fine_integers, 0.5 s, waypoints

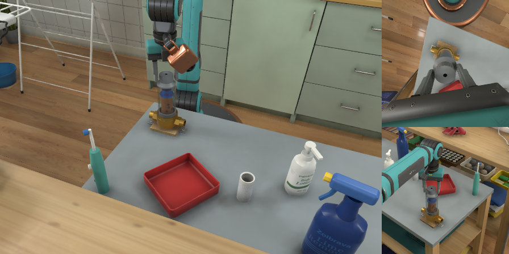R 409 203 205, 0 0 -100, -78 63 0, 54. Camera 1043 818 713, -61 -49 -63, -64 77 2
40899,20314,20512,13581,-28283,-11,5379

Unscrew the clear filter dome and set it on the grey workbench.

40869,20295,20508,-6017,-30815,13,5379
